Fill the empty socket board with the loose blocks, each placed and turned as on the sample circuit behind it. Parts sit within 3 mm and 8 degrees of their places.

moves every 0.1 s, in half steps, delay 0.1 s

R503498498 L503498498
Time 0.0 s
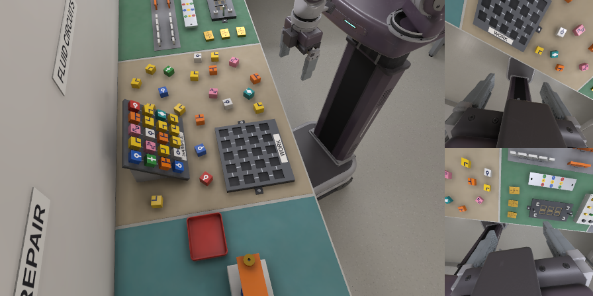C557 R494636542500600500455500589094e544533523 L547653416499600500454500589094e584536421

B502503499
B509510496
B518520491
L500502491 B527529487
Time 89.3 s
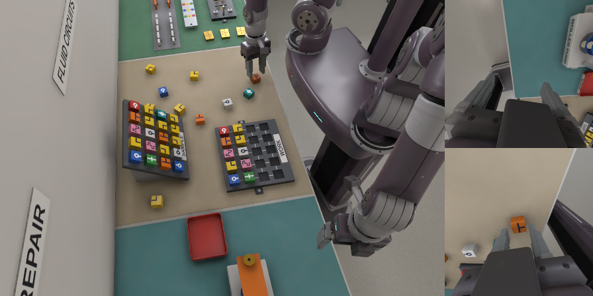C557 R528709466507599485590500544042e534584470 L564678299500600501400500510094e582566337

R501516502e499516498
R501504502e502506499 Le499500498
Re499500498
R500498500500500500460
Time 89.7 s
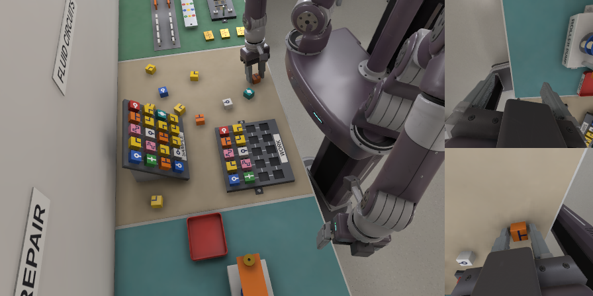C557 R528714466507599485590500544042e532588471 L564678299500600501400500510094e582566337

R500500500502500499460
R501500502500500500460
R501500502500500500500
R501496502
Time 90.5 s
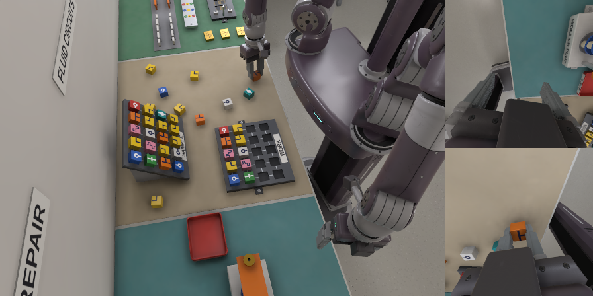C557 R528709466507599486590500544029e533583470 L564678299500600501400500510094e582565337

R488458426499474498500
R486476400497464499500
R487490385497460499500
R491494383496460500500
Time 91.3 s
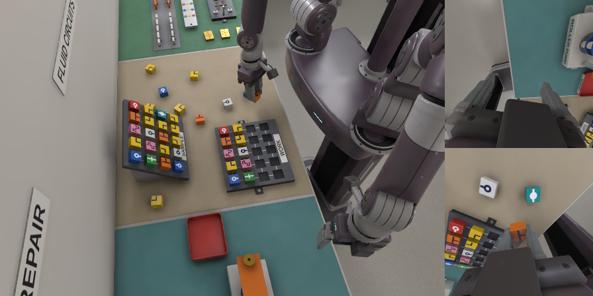C557 R524700429512599492560499580029e531575440 L564678299500600500400500510094e582565337

R504496382497460499500
R504496382496458498500
R505496384496458498500
R508498385497460499500
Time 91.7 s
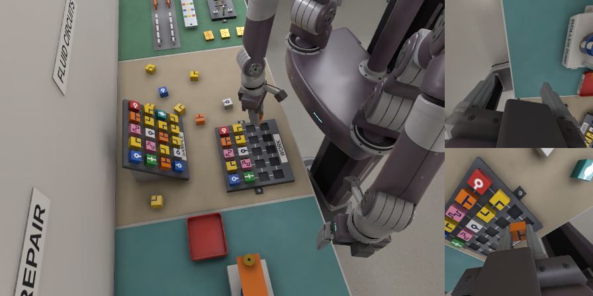C557 R525700404515599496535499594029e532577423 L564678299500600501400500510094e582565337

R510498384497460499500
R511498386497460499500
R510502388497460499500
R509510396497462499500
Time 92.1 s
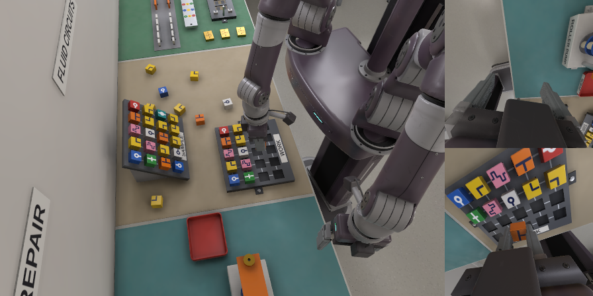C557 R526700380516599500506499600029e535582409 L564678299500600501400500510094e582565337

R507520424497472499500
R507526452497482499500
R503518477
hold
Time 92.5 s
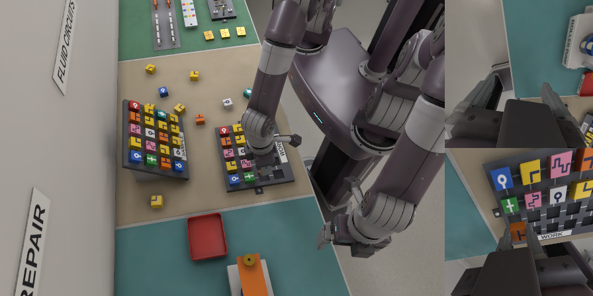C557 R527703363516599503485499599029e536591399 L564678299500600501400500510094e582565337

R501498502498500501500
hold
R501502502
R501516502
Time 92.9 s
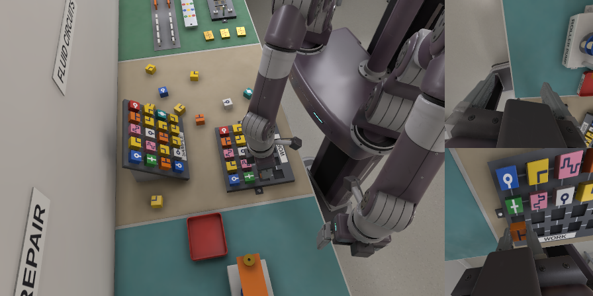C557 R527704362516599502485500599029e537592398 L564678299500600501400500510094e582565337

R501530502
R502530503
R501520502
R502514503
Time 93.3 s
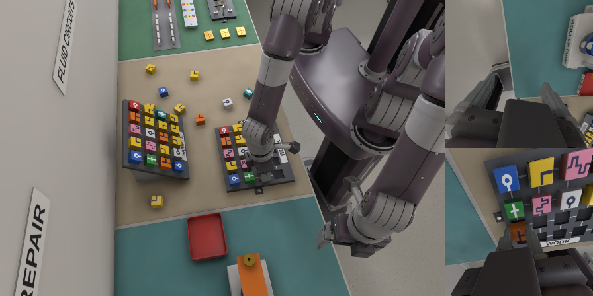C557 R527709362516599503484500599029e536595396 L564678299500600501400500510094e582565337

R501512502
R501506502
hold
hold
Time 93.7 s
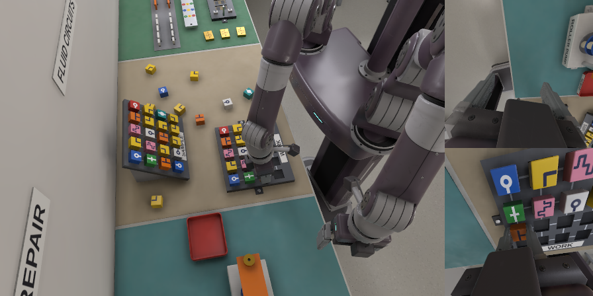C557 R527712362516599503484500599029e535597395 L564678299500600501400500510094e582565337

R501500502500500500510
R501500502500500500506
hold
hold
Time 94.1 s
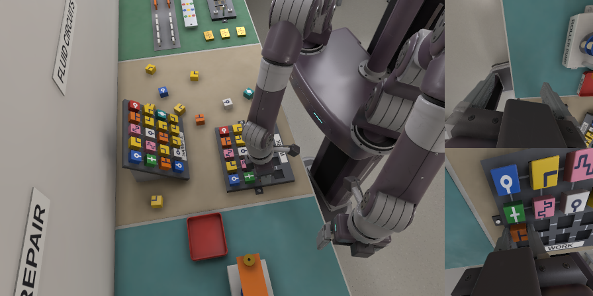C557 R527712362516599503484500599035e535597395 L564678299500600501400500510094e582565337

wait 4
R500498504
hold
R502498503
hold
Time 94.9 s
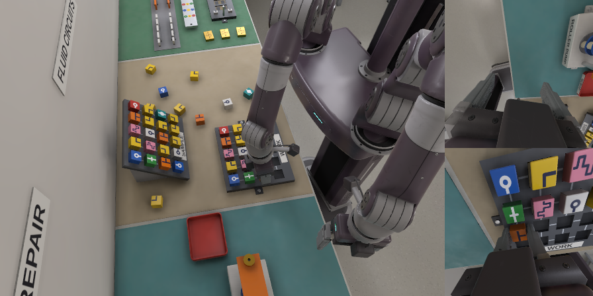C557 R527712363516599503484500599035e535597395 L564678299500600501400500510094e582565337

hold
R501472502
R500448504
R493440520500508500500
R485450543501518497515
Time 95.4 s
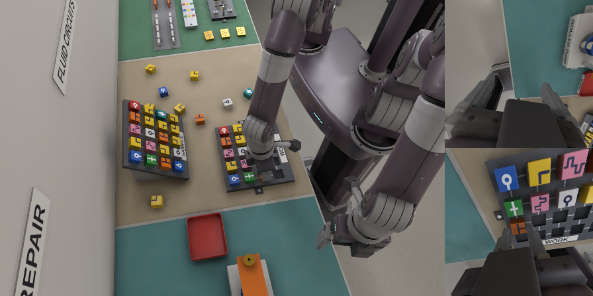C557 R527705363516599502485500599035e536594397 L564678299500600501400500510094e582565337

R468468573500534496500
R454488597500548496500
R445498610501554495500
R438500609500554493500
